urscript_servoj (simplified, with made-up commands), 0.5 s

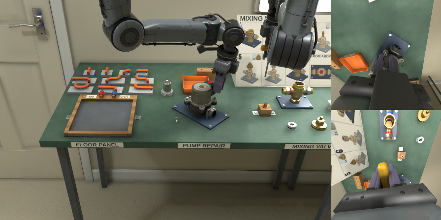R joints -17 -8 15 117 -21 -99 -95, 321 -280 198, 0 0 -100, -99 -17 0, 21. L joints 7 -1 -63 82 -29 -91 -24, 234 -92 115, 6 11 -99, -90 44 0, 16. Torso joints 691. Base. Camera -767 89 701, 83 1 -56, 1 -100 0
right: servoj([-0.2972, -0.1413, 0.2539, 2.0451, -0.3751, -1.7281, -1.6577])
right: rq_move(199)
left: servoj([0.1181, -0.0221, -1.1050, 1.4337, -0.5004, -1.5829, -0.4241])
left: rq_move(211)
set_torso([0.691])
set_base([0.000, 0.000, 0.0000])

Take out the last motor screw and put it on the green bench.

right: servoj([-0.2972, -0.1419, 0.2547, 2.0454, -0.3751, -1.7286, -1.6587])
right: rq_move(215)
left: servoj([0.1709, -0.0265, -1.1800, 1.2937, -0.4591, -1.4519, -0.3996])
